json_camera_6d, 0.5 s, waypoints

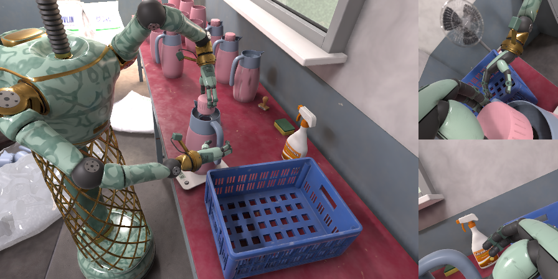R 29 12 861, 23 -38 89, 97 11 -21, 44, tips 13 11 105, 18 68 105, 4 67 105. L -8 -133 889, -6 75 66, -38 -63 67, 52, tips 12 -3 105, 17 -68 105, 3 -68 105. Camera 1545, 6 -75 -66
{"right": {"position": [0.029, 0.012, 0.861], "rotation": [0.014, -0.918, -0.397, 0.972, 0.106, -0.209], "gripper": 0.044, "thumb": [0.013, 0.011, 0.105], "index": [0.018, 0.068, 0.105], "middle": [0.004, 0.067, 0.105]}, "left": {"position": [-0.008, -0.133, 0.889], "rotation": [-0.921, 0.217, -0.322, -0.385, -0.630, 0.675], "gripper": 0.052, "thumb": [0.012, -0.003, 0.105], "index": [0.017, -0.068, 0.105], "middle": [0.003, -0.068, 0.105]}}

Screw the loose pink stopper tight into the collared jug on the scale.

{"right": {"position": [0.038, 0.000, 0.892], "rotation": [0.016, -0.918, -0.397, 0.972, 0.107, -0.209], "gripper": 0.044, "thumb": [0.013, 0.011, 0.105], "index": [0.018, 0.067, 0.105], "middle": [0.004, 0.068, 0.105]}, "left": {"position": [-0.008, -0.112, 0.907], "rotation": [-0.921, 0.217, -0.323, -0.385, -0.629, 0.675], "gripper": 0.038, "thumb": [0.016, -0.048, 0.093], "index": [0.017, -0.037, 0.095], "middle": [0.003, -0.054, 0.101]}}
